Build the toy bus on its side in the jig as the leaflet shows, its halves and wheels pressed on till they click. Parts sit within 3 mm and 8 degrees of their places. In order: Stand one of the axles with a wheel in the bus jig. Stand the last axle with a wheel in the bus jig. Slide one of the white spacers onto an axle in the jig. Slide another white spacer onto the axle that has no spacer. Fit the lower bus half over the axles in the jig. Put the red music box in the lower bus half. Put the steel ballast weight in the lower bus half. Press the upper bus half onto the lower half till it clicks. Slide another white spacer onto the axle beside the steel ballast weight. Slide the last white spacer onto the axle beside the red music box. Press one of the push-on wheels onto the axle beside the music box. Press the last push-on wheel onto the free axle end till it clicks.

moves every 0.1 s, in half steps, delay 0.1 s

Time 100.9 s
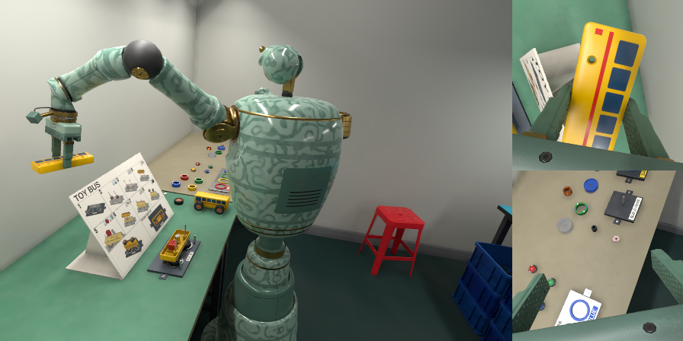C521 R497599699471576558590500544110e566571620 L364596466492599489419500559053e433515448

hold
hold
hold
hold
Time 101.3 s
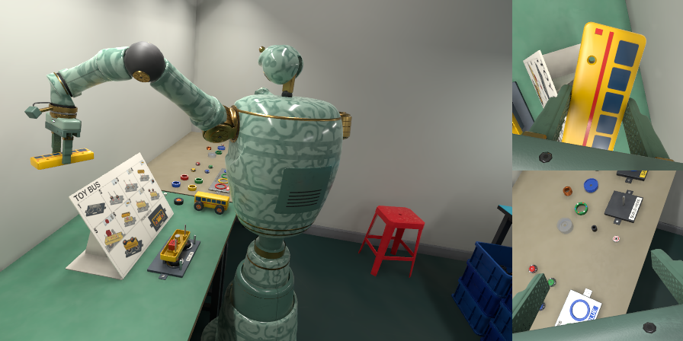C521 R497599699471576558590500544110e566572620 L364594466492599489420500560053e433516448

B502497503
B506491508
B510485513
L505496504500500500500 B513480518
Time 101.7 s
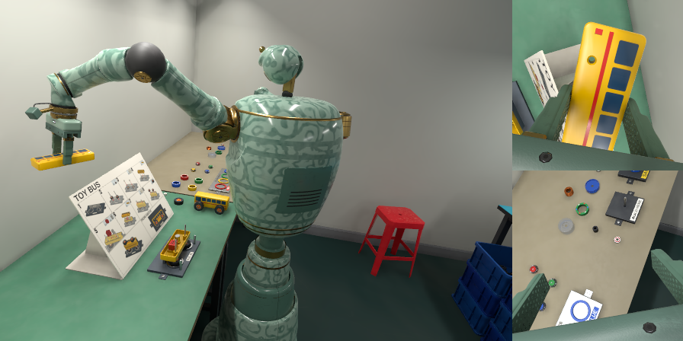C521 R495599700470576558589500546110e566572624 L366595465492599489419500558053e437516449

B517475523
B521470528
B524466532
B526462535
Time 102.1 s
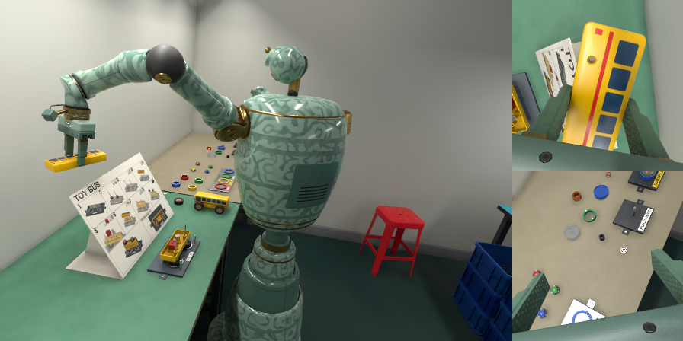C521 R488599709466576555585500553110e565572640 L378595465493599488415500552053e451516454

B528459538
B530457541
B532456542
B532455542
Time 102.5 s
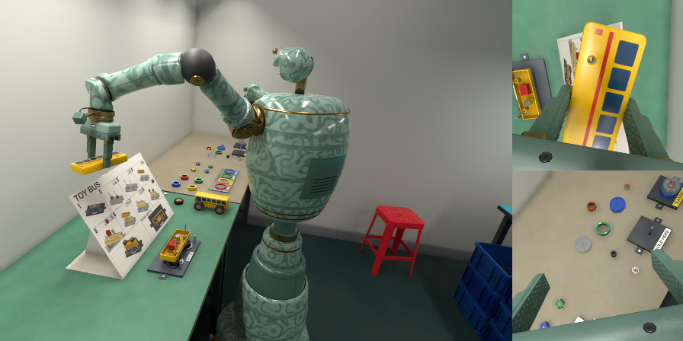C521 R476599722459576550578500563110e560572662 L397594466494599488409500541053e470516464

B532455542
B531456541
B529458539
B527460537
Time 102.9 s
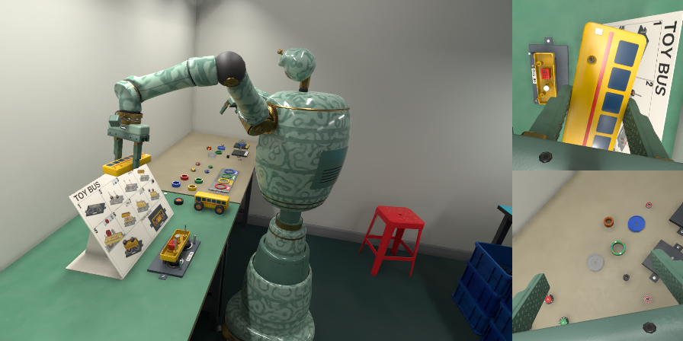C521 R462599734453576545569500572110e552572685 L416594470496599487404500529053e489516477

B526463534
B523467531
B520471527
B516476522
